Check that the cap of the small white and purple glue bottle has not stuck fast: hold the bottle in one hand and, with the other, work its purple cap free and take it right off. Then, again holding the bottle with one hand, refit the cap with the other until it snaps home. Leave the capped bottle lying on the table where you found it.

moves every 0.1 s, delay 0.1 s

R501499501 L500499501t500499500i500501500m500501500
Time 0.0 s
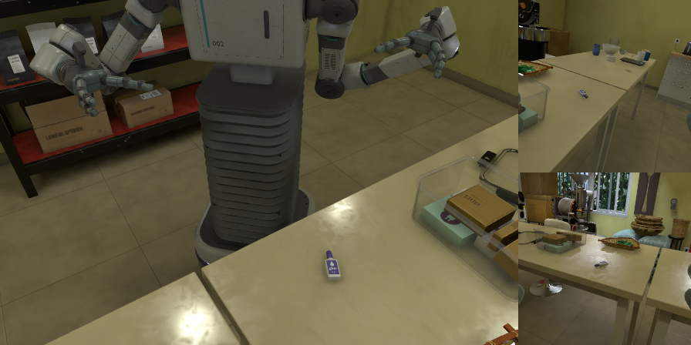C539 R424601442582507444445487418126t500425646i512574647m488574647e370642559 L587598478444507417417487555126t500575645i512426647m488426647e558653567

R504499499501501500500t500506500i500494500m500494500 L501505497501499500500t500494500i500506500m500506500
R510499496502501500500t500512500i500489500m500489500 L502514490503498499500t500488500i500512500m500512500
R517500491504502501500i500489500m500489500 L501522480505497498500t500488500i500512500m500512500
R523501487505503501500t500510499i500490499m500490499 L497527470508496497500t500490500i500511500m500511500
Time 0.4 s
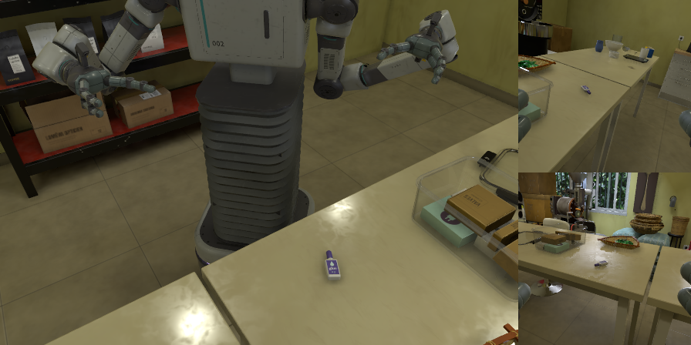C539 R426601440582508443444489418115t500433646i512566647m488566647e369642559 L587602475446510417416486553115t500567646i512435647m488435647e557653566

R527501486506504501500t500507500i500489500m500489500 L490524462510495497500t500493500i500511500m500511500
R527501486506504501500t500506500i500489500m500489500 L482516459511494496500t500495500i500511500m500511500
R528500486506505501500t500505500i500488500m500488500 L476509457511493495500t500495500i500511500m500511500
R528500486506505500500t500506500i500489500m500489500 L473505456511493495500t500494500i500511500m500511500
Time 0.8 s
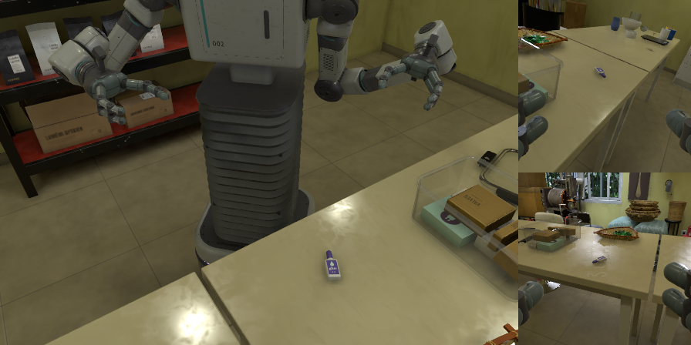C539 R437602434579515440440495420094t500442646i512553647m488553647e368640551 L582612459453525415412483544093t500558646i512448647m488448647e559654564

R528501486506504500500t500507500i500489500m500489500 L472502456511493496500t500493500i500511500m500511500e531504476
R527502485506504501500t500508500i500488500m500488500 L471501458511493496500t500492500i500511500m500511500e536504467
R527501485506504501500t500509500i500488500m500488500 L470500458511493496500t500491500i500512500m500512500e541502458
R527501486506504501500t500509500i500488500m500488500 L470499458511494496500t500491500i500512500m500512500e542499448
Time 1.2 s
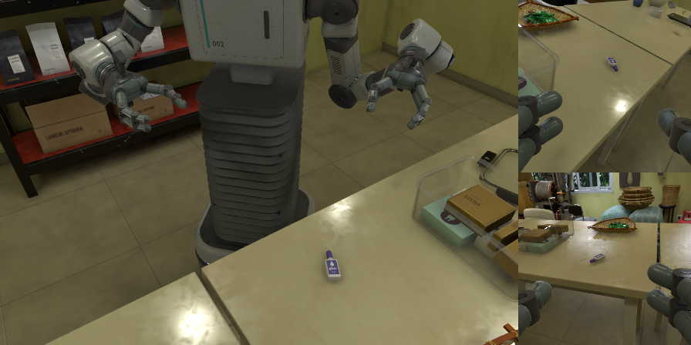C539 R449603427575521437435502424073t500450646i512540647m488540647e372642541 L570614440463541417407482533073t500550646i512460647m488460647e571656555

R527500486506504501500t500509500i500488500m500488500 L470498458511494496500t500491500i500510500m500510500e540495437
R527501486506504501500t500508500i500488500m500488500 L469497458511493496500t500492500i500505500m500505500e535491429
R526501486506504501500t500510500i500487500m500487500 L470498458511493496500t500490500i500504500m500504500e527487425
R527501486506505500500t500512500i500494500m500494500 L469498457512494496500t500488500e518482422
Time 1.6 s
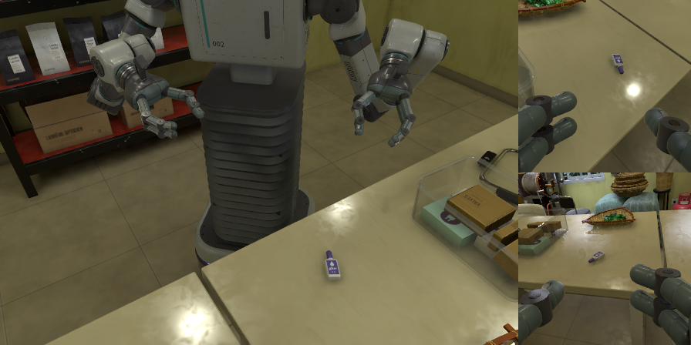C539 R461605420571528435431508428049t500460646i512526647m488526647e380644529 L557615421473556422404483521053t500540646i512470647m488470647e587654531

R526501486506504500500t500512500i500494500m500494500 L470500458512494496500t500497499i500505499m500505499e512477426
R526501486506504501500t500513500i500496500m500496500 L469499459512495496500t500491498i500509498m500509498e517466430
R526501486506504501500t500507500i500498500m500498500 L470501458512495496500t500498500i500501500m500501500e519456433
R527500486506504501500t500507498i500493498m500493498 L471504457513495496500t500497500i500498500m500498500e512451436
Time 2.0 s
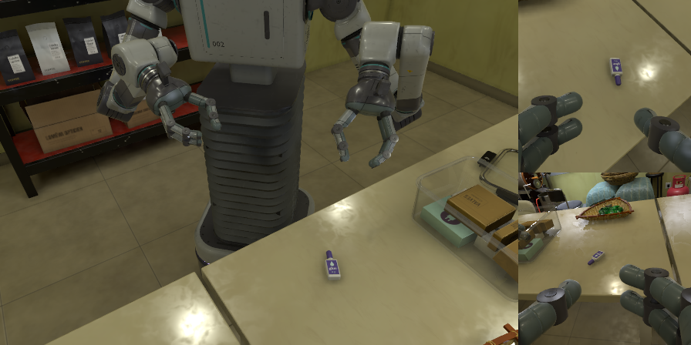C539 R472606414567535434427513433028t500474646i512519647m488519647e391645518 L545616403483570431402486511038t500531645i512476646m488476646e594644499

R526501487506504501500t500503500i500499500m500499500 L473508457514495496500i500495501m500495501e500454441
R525500487506504500500t500504499i500498499m500498499 L475510457515495496500e489457446
R526500486506504500500t500508498i500496499m500496499 L479516460516496496500e483462453
R526500486506504501500t500501500i500501500m500501500 L485522466517498497500e481469464
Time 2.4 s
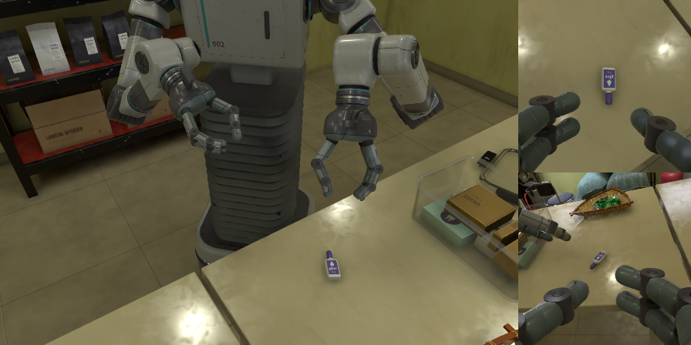C539 R483607407563541434423519439020t500479645i512516646m488516646e401643508 L535621384493584447400492500040t500529645i512472647m488472647e595625474

R525501487506504501500t500500501i500502501m500502501 L491525472517499498500e479477472
R520500489505503501500 L495523479514500499500e482481479
R516500493503502500500 L496519485511501499500e486486484
R510499495502502500500i500501500m500501500 L497512490507500500500
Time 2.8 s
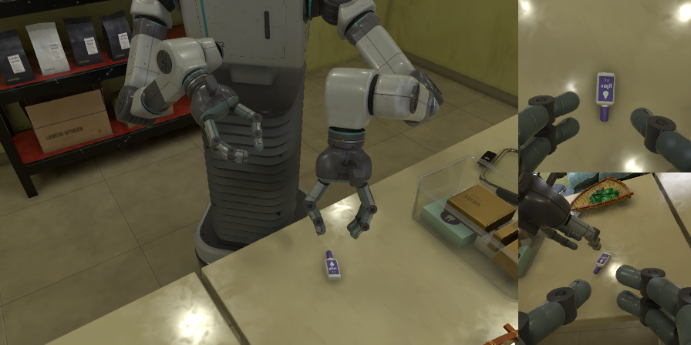C539 R493608401559548435420522444020t500481646i512517647m488517647e411639500 L532632373496594467400495497040t500529645i512472647m488472647e588614462

R506499498 L498506494504500500500
hold
L499498501
L499498502
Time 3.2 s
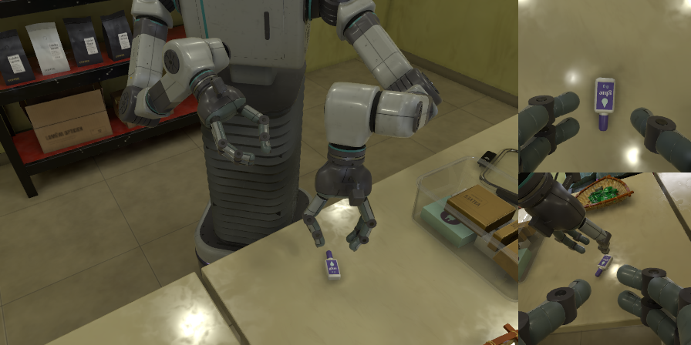C539 R496608400558549434419523446020t500480646i512518647m488518647e414638498 L531635370497596473400496497040t500529645i512472647m488472647e585612459

hold
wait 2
R498497502 L499497502
R498497502
L499497502
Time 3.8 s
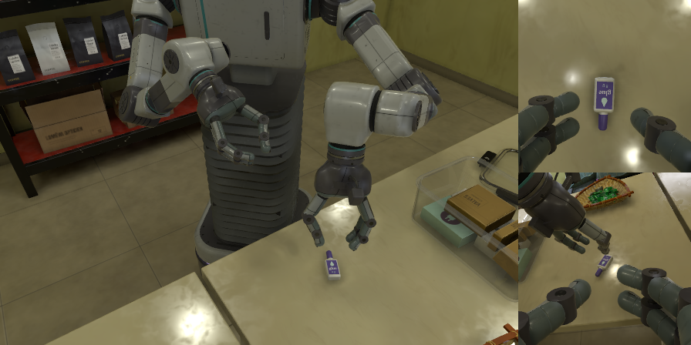C539 R496608400558549434419523446020t500480646i512518647m488518647e414638498 L531635371496596473400496497040t500529645i512472647m488472647e585612459

hold
hold
L499503499504500499500t500497500i500502500m500502500
L499510496508500499500i500503499m500503499
L498517493512501498500t500498500i500502500m500502500
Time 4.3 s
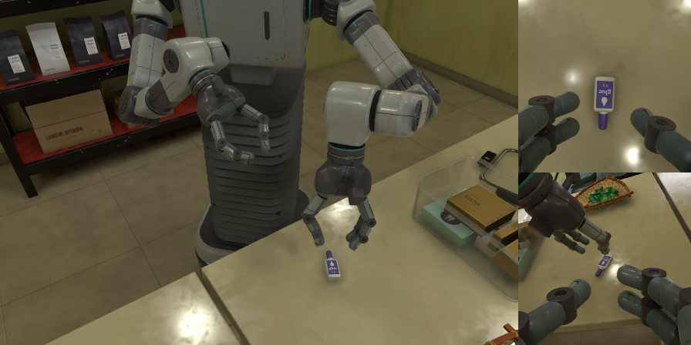C539 R496608400558549434419523446020t500480646i512518647m488518647e414638498 L531636370497597474400496497040t500529645i512472647m488472647e584611458

L497521491514501498500t500497500i500502500m500502500
L497520494513500498500t500494498i500505499m500505499e477484486
L499519498510500498500t500500501i500501500m500501500e481486489
L501513499506500499500t500502500i500499500m500499500
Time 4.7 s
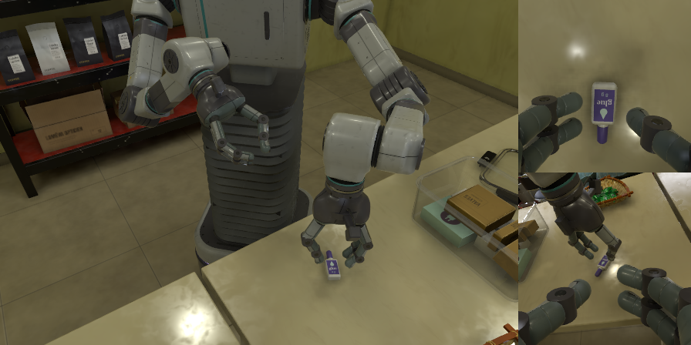C539 R495608400558549434419523446020t500480646i512518647m488518647e414638498 L530645367499600493400499498033t500525645i512475646m488475646e575607453

L499509501504500500500t500503501
L499504502
hold
hold
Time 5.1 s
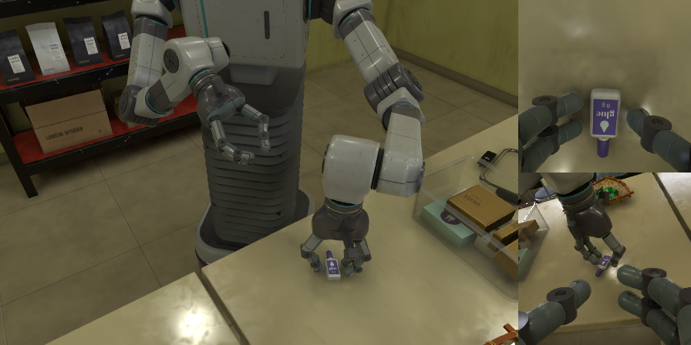C539 R496608400558549434419523446020t500480646i512518647m488518647e414638499 L530649367500600501400500498035t500526645i512475646m488475646e571605451

hold
L500499501
L500500501
L500501501
L499500501
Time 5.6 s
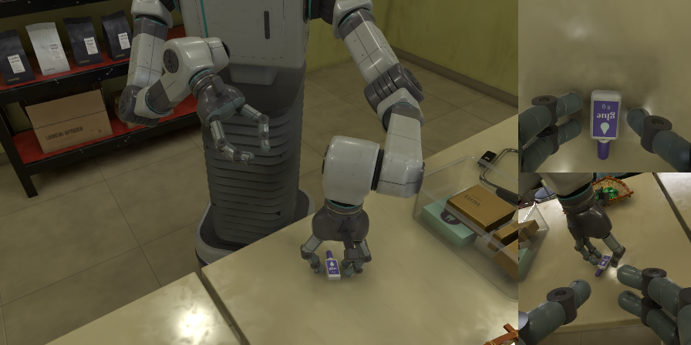C539 R495608400558549434419523446020t500480646i512518647m488518647e414638499 L531650367500600500400500498035t500527645i512475646m488475646e572605451

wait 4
Lt500495500i500504500m500504500
hold
Lt500495500m500504500
Lt500495500i500504500m500504500
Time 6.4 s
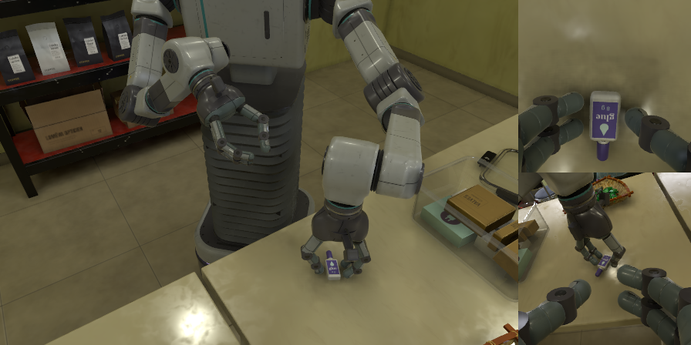C539 R495608400558549434419523446020t500480646i512518647m488518647e414638499 L530650367500600500400500498030t500524646i512476646m488477646e571605451

Lt500495500i500504500m500504500
L500498502500500499500t500495500i500504500m500504500
Lt500495500i500504500m500504500
L500499501t500499499i500499500m500499500
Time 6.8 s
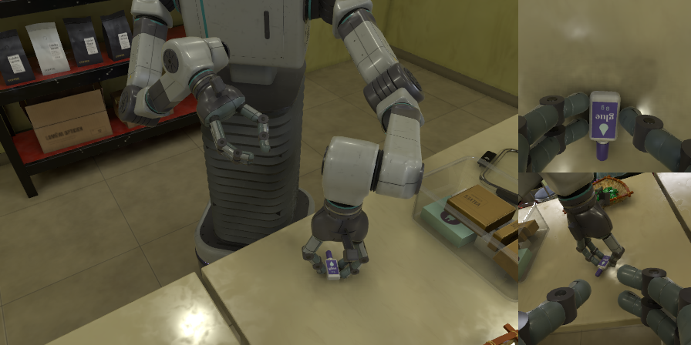C539 R495608400558549434419523446020t500480646i512518647m488518647e414638499 L530650367500600500400500498023t500520646i512480646m488480646e571605451

Lt500491496i500505498m500505498
Lt500484493i500511496m500511496
L500498502t500479491i500517494m500517494
hold
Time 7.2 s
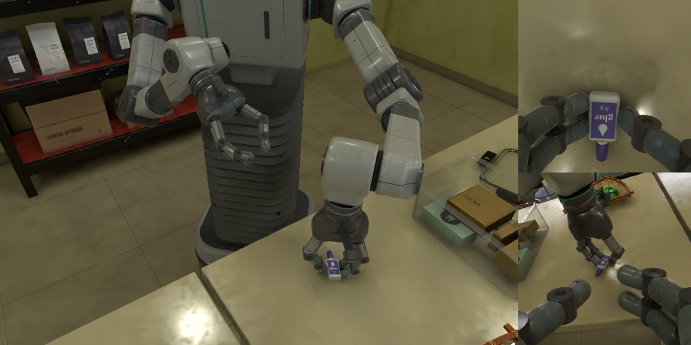C539 R496608400558549434419523446020t500480646i512518647m488518647e414638499 L531650367500600500400500498020t500518645i512481646m488481646e571605451

L499498502
hold
hold
R502502499 L500491502497498502500
R505505496 L500483502495495505500
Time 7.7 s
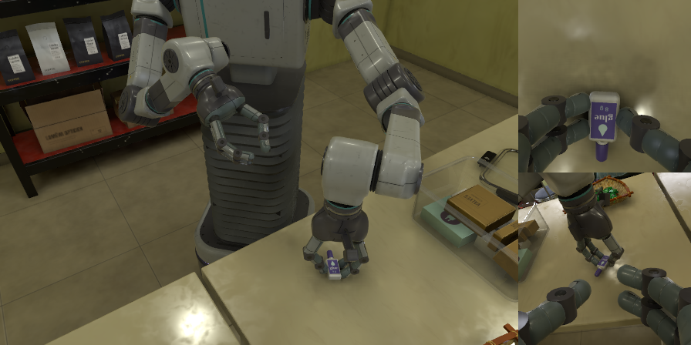C539 R496608400558549434419523446020t500480646i512518647m488518647e414638499 L530650367500600500400500497018t500517645i512482646m488482646e571605451

R508508493 L501480502496491508500
R510509491 L501483501499488510500
R511511489 L501486501502486510500
R510511489 L500489501504486510500
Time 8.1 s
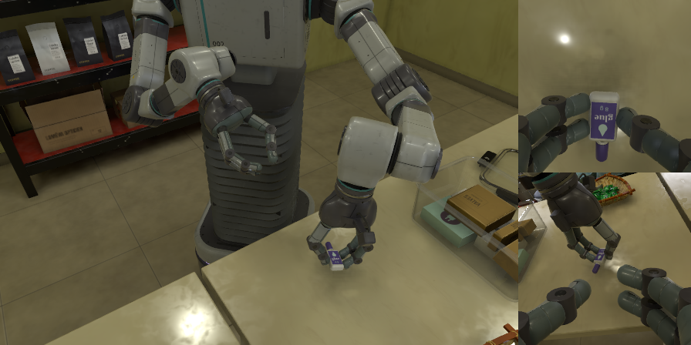C539 R500612396558549434419523446020t500480646i512518647m488518647e417638498 L531643367488599495402488483018t500517645i512482646m488482646e576607453

R511511490 L500491501504487511500
R511510490500501500500 L500491501504487511500
R512509490 L501492502505487511500
R512509489 L500492502506487511500
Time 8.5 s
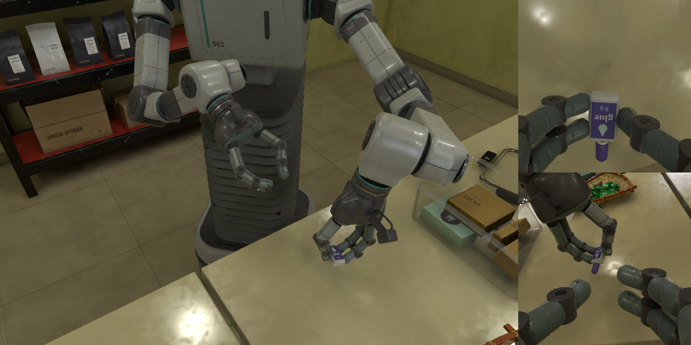C539 R505617391557549434419523446020t500480646i512518647m488518647e421637497 L531640367474596497411475463018t500517645i512482646m488482646e578608454

R511509489 L500493501506487510500
R511508489 L500493501505487510500
R512507489500500500500 L500493502505487510500
R513507488 L501493502505487511500
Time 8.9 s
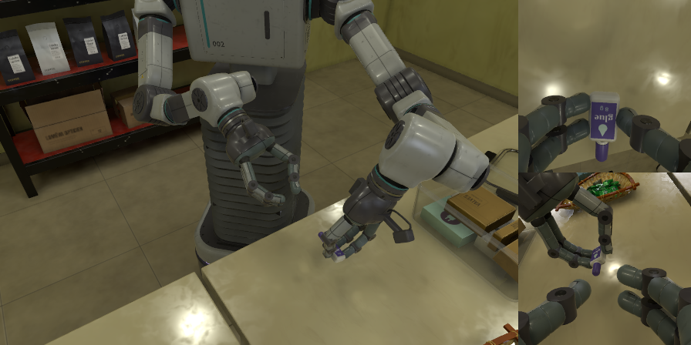C539 R510622386557549434419523447020t500480646i512518647m488518647e426635495 L531637367460591499424466445018t500517645i512482646m488482646e578609455

R513507488 L501493502505488511500e498509503
R512507489 L500494502505488510500
R510506490 L499495502505488509500
R509504492 L500494501504490508500
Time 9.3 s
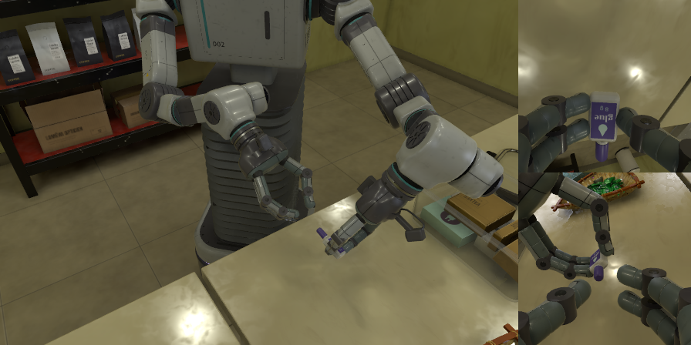C539 R516626380557549434419523447020t500480646i512518647m488518647e431633493 L531635367446584497441460429018t500517645i512482646m488482646e579613457

R506503495 L500495502503493506500
R504501497 L499496502502496504500
L499498502501498502500
hold
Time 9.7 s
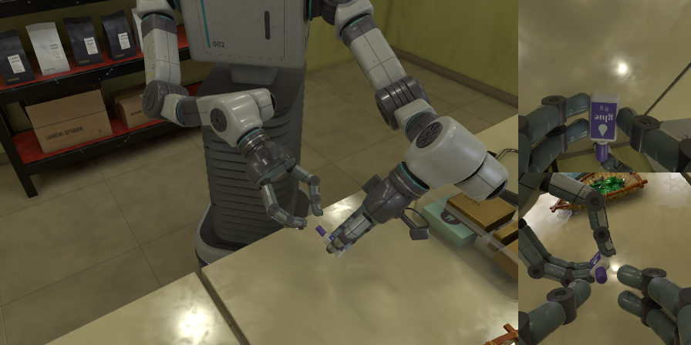C539 R519627378557549434419523447020t500480646i512518647m488518647e434631492 L531634367440580495452459423018t500517645i512482646m488482646e580616459

R499498501
hold
R500498501t500501500i500499500m500499500
R502499500
R504500498e502494495
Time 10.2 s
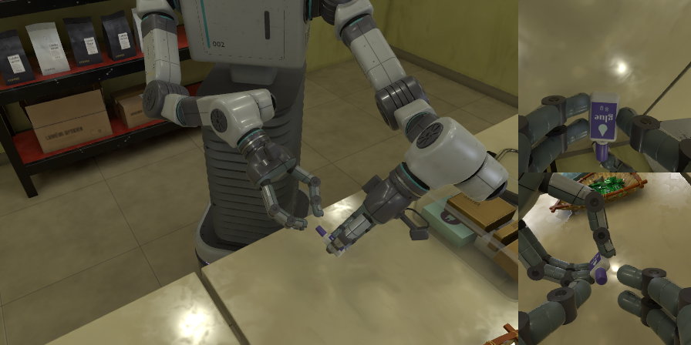C539 R519627377557549434419523447020t500481646i512518647m488518647e434630492 L531634367440580495452459423018t500517645i512482646m488482646e580616459

R506502496t500501500
R507503494
R508502495
R507501495e503489493
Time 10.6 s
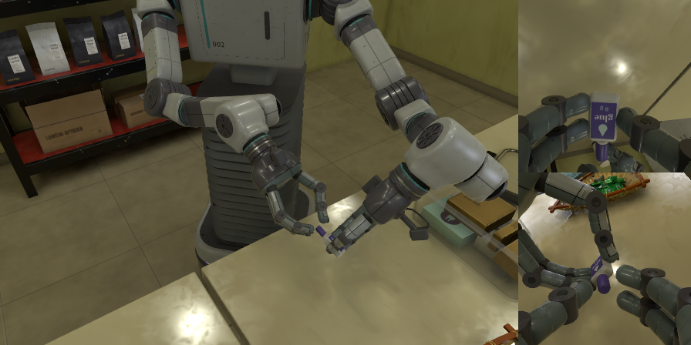C539 R522629375557549434419523447018t500482646i512517647m488517647e436628490 L531634367440580495452459423018t500517645i512482646m488482646e580616459

R504502497e498489492
R501501498e497491493
hold
hold
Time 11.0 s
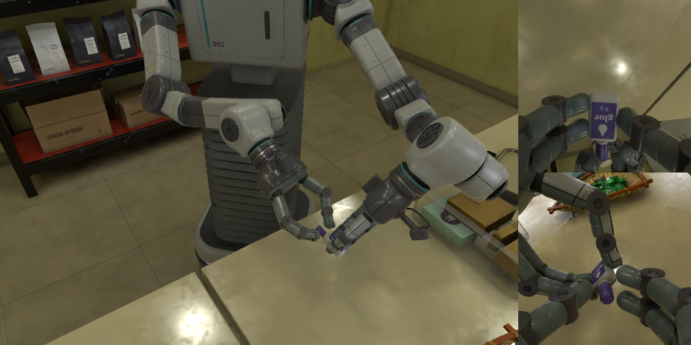C539 R524630373557549434419523447018t500482646i512517647m488517647e436625488 L531634367440580495452459423018t500517645i512482646m488482646e580616459

hold
Rt500505500i500495500m500495500
hold
Rt500505500i500495500m500495500
Rt500505500i500495500m500495500
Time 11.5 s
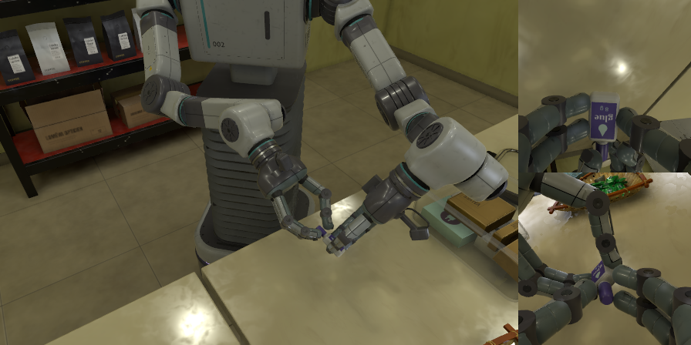C539 R524630373557549434419523447010t500486646i512513647m488513647e435625488 L531634367440580495452459423018t500517645i512482646m488482646e580616459

Rt500505500i500495500m500495500
Rt500505500i500495500m500495500
Rt500500499i500495500m500499500
Rt500502499i500499500m500498499
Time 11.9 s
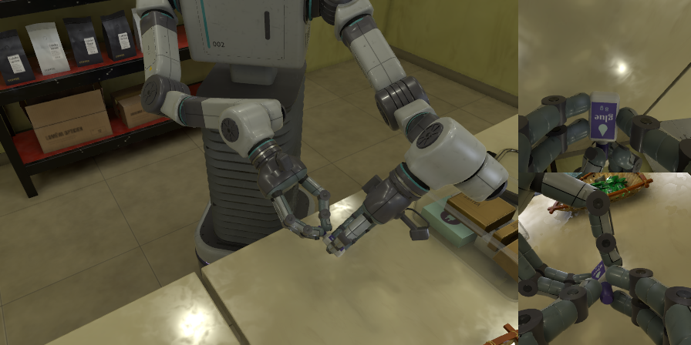C539 R524630373557549434419523447003t500489646i512508647m488511648e435625488 L531634367440580495452459423018t500517645i512482646m488482646e580616459

Rt500510495i500494497m500491496
Rt500519491i500489494m500485493 Lt500482493i500516494m500516494
Rt500523488i500485492m500481491
R499498501t500520489i500489494
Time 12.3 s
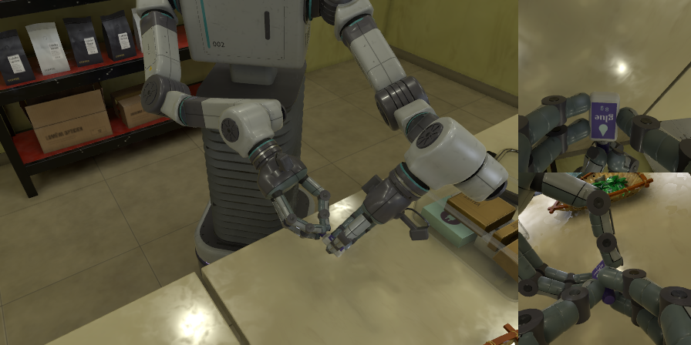C539 R524630373557549434419523447000t500492645i512501644m488511647e436625488 L531634367440580495452459423018t500518645i512482646m488482646e580616459

Rm500480491
Rm500480490
Rt500516491i500494497m500481491
Rt500510495i500499499m500486494
Rt500507498i500501501m500489496
Rt500504499m500494498
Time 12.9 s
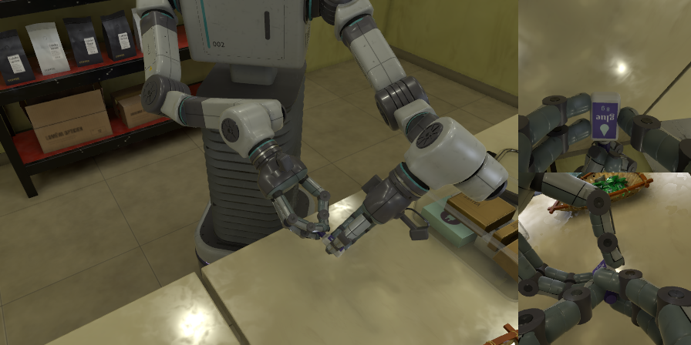C539 R524630373557549434419523447000t500493644i512500643m488510647e436625488 L531634367440580495452459423018t500518645i512482646m488483646e580616459

Rt500501500i500499500m500499500
Rt500501499i500505502m500498499
Rt500509496i500499500m500491496
Rt500517491i500493497m500484493
Rt500522488i500487494m500481491
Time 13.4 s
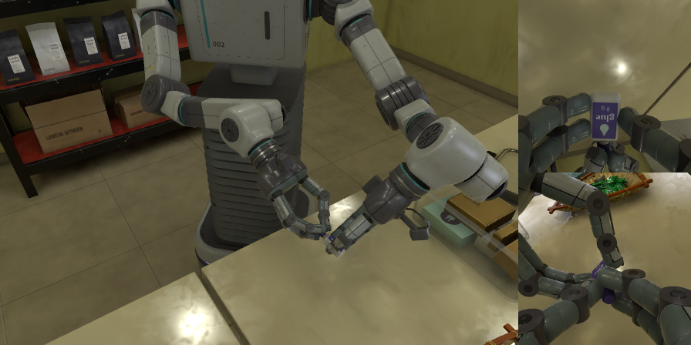C539 R524630373557549434419523447000t500491645i512503645m488511647e436625488 L531634367440580495452459423018t500518645i512482646m488483646e580616459

Rm500481491
R499498501m500480491 Lt500480491
hold
hold
R498497502m500481491
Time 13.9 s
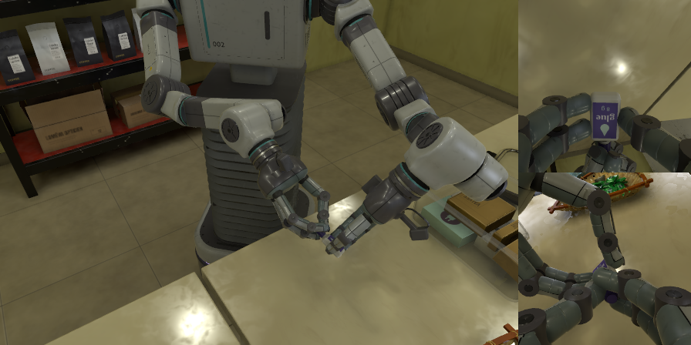C539 R524630373557549434419523447000t500494645i512499643m488510647e436625488 L531634367440580495452459422018t500518645i512482646m488483646e580616459

R497497503
R496496504
R495496504
R495495505
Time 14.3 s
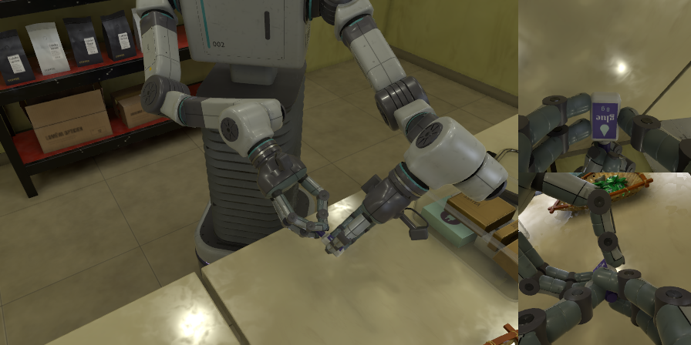C539 R523630374557549434419523447000t500494645i512499643m488510647e435626488 L530634367440580495452459423018t500518645i512482646m488483646e580616459

R494495506
R493494506 L500498502
R493494507
R491493509
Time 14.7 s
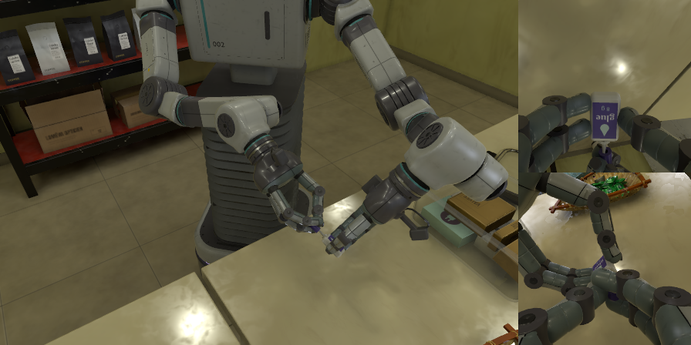C539 R521629375557549434419523447000t500496644i512498643m488507646e433627489 L531634367440580495452459422018t500518645i512482646m488483646e580616459

R490492511t500515491i500491495m500490495
R489491512
R489492512t500513493i500493497m500492497
R491493510t500509495i500496498m500494498
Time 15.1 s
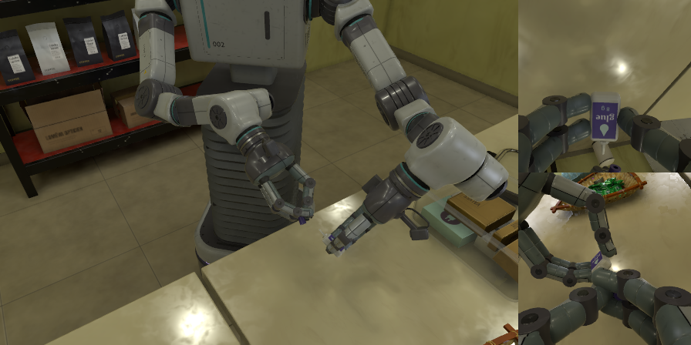C539 R517626379557549434419523447000t500499642i512498643m488502644e429630490 L531634367440580495452459423018t500518645i512482646m488483646e580616459

R493494507
R497496505t500508496i500497499m500495498
Rt500505498i500498500m500497499
hold
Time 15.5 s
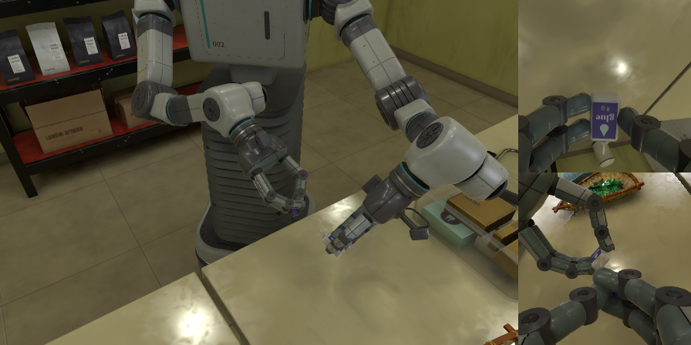C539 R515624382557549434419523447000t500498643i512499643m488502644e427631491 L531634367440580495452459423018t500518645i512482646m488483646e580616459

Rt500507497i500497499m500496498
Rt500509495i500495498m500494497
Rt500512494i500493497m500492496
Rt500513493i500491496m500490496
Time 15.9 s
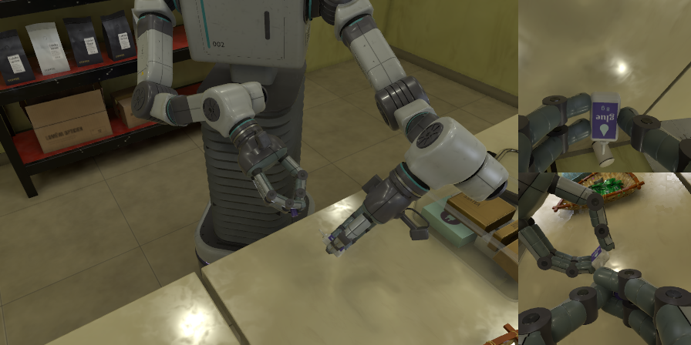C539 R515624382557549434419523447000t500498644i512500644m488503645e427631491 L531634367440580495452459423018t500518645i512482646m488483646e580616459

R500497502t500515491i500490495m500489494
Rt500510495i500494498m500493497
Rt500506497i500497499m500496498
hold
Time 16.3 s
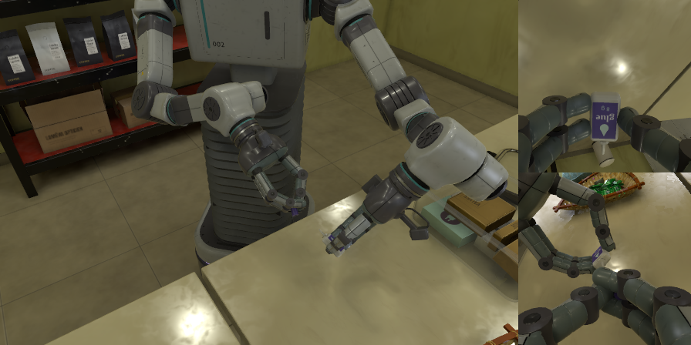C539 R515624382557549434419523447000t500499643i512499644m488502645e427631491 L531634367440580495452459423018t500518645i512482646m488483646e580616459

Rt500504498i500499499m500498499
R499499501500498499500t500505498m500497499
R500500500500495497500t500507496i500497498m500495498e494496497
R501500500500491494500t500510495i500494498m500493497
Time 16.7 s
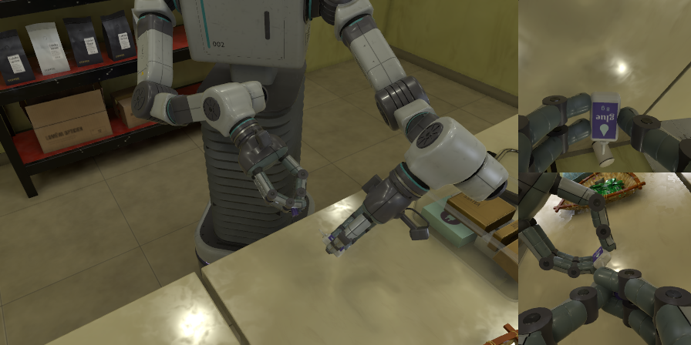C539 R515624382558549435419524446000t500498644i512500644m488503645e427631491 L531634367440580495452459423018t500518645i512482646m488483646e580616459

R502500500500488492500t500511494i500493497m500492496
R503501499500486491500t500512493i500492496m500490495
R503501499500486490500t500508495i500495498m500493497
R504501499500486490500t500507497i500496499m500495498
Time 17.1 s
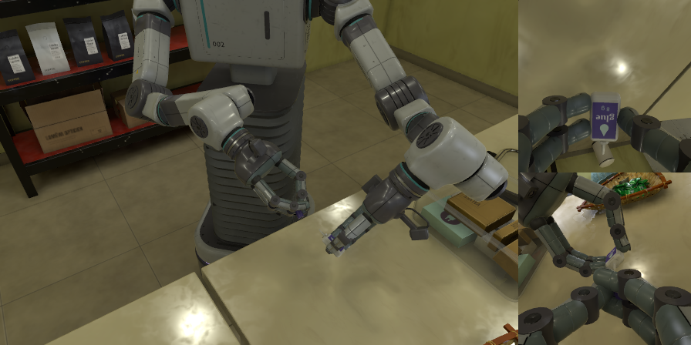C539 R517625382572543445432531434000t500499644i512499644m488503645e423629490 L531634367440580495452459423018t500518645i512482646m488483646e580616459

R505502498500486490500t500509495i500494498m500493497
R506501496500488492500t500504498i500498500m500497499
R506503496500492495500t500503498i500499500
R506502496500496498500t500501499i500501500m500499499
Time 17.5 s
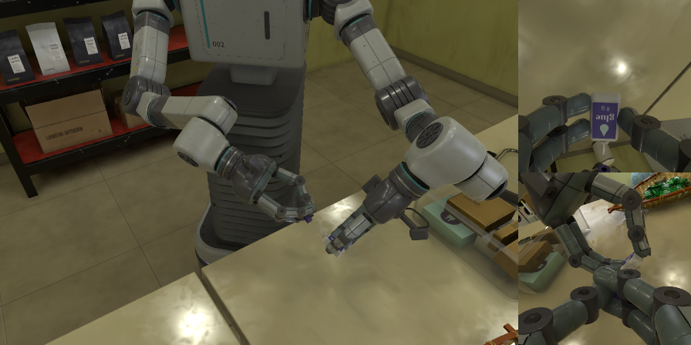C539 R519626380586532460450539423000t500498644i512499645m488503645e423626487 L531634367440580495452459423018t500518645i512482646m488483646e580616459

R505501498500498499500t500503498i500500499m500498499
R502499499t500506497i500498499m500496498
Rt500511494i500494497m500492496
Rt500514492i500491496m500489495
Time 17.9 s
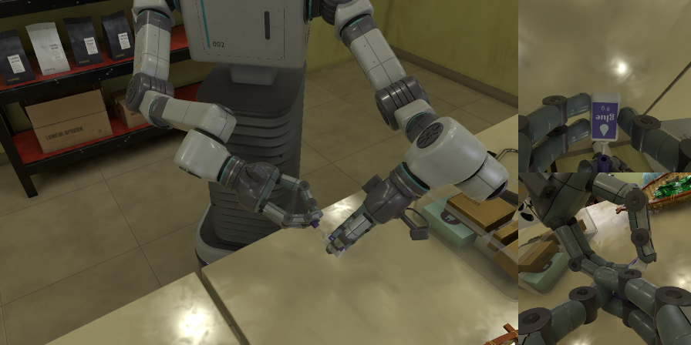C539 R522628378588530464454541421000t500498644i512500644m488503645e426623485 L531634367440580495452459423018t500518645i512482646m488483646e580616459

hold
Rt500511494i500493497m500491496
Rt500510495i500494498m500493497
R500500501501500500500t500507497i500497499m500496498
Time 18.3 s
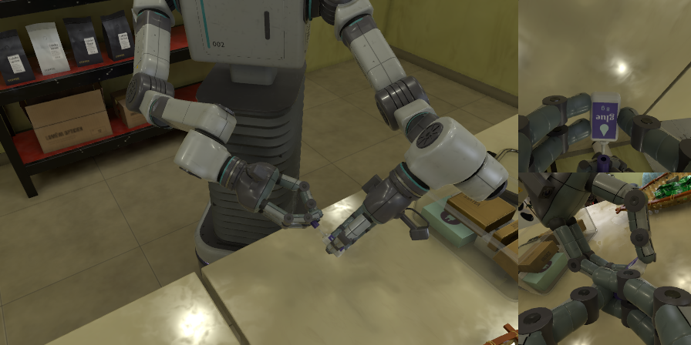C539 R522628378588530464454541421000t500499644i512499644m488502645e426623485 L531634367440580495452459423018t500518645i512482646m488483646e580616459

hold
R501499501t500501500i500501501m500499500
R501499500m500499500
R501499500
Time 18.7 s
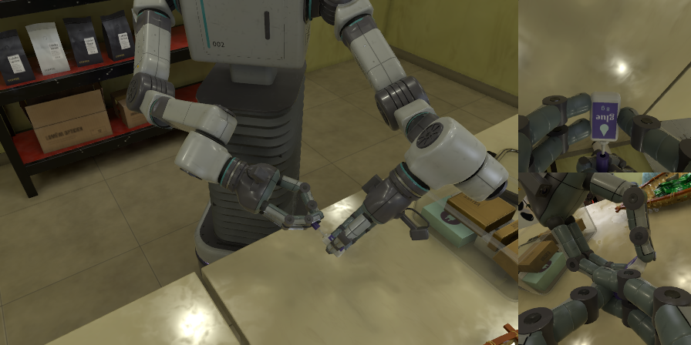C539 R522628378588530465454541421000t500498644i512500645m488503646e427623485 L531634367440580495452459423018t500518645i512482646m488483646e580616459

R501500499t500500499i500502501m500499500
R502500499
R503500499t500501499i500501500
R503500499t500507497i500497499m500495498
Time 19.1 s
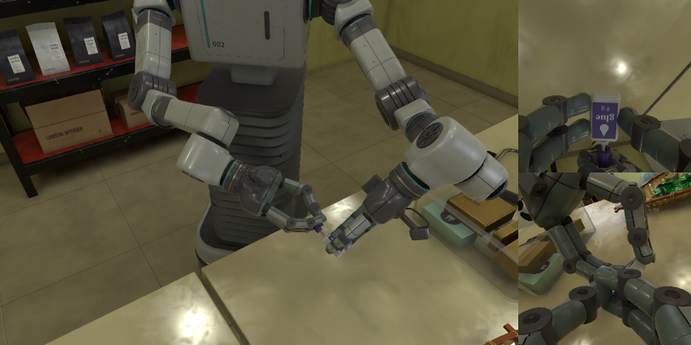C539 R523629377588530465454541421000t500497645i512500645m488503646e428622485 L531634367440580495452459423018t500518645i512482646m488483646e580616459

R502500499t500508496i500497498m500494497
Rt500503498i500501500m500497498
Rt500498500i500504501m500501500
Rt500497501m500502501
